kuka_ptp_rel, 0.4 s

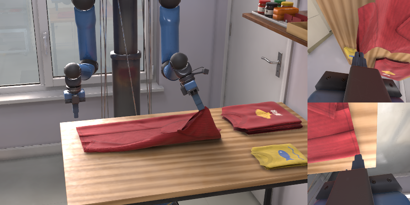R joints 12 -12 123 0 -111 -21, 346 -271 91, 0 0 -100, 17 -99 0, 0. L joints -3 15 107 -26 -102 -102, 566 287 204, 30 41 -86, -95 14 -27, 2. Torso joints 756. Base. Camera 2230 -127 944, -91 11 -39, 12 99 1

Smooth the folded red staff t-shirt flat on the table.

L: PTP_REL {A1 -3.57, A2 -8.01, A3 10.91, A4 -4.78, A5 -0.26, A6 6.13}
L: GRIP(0.0)
